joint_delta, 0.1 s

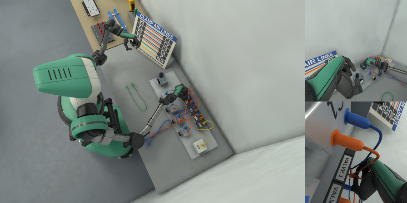R joints 57 21 -59 76 -6 -27 -14, 731 -49 93, 89 -28 -35, 33 94 10, 1, tips 17 34 107, 19 56 108, 7 46 63, -10 43 55, -22 42 51. L joints 27 34 32 129 83 -99 35, 410 257 324, 8 -70 -71, -98 9 -20, 12, tips 17 -28 106, 17 -67 108, 7 -44 74, -10 -40 66, -21 -39 59. Torso joints 231. Base. Camera 315 -551 1425, 10 35 -93, 96 -26 0

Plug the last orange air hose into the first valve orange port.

R493496503491490507504499t502512494i501488493m500500499r500500500l501499501 L501500498499499501500499t500500500i500500500m500500500r500500500l501499500 B500500500
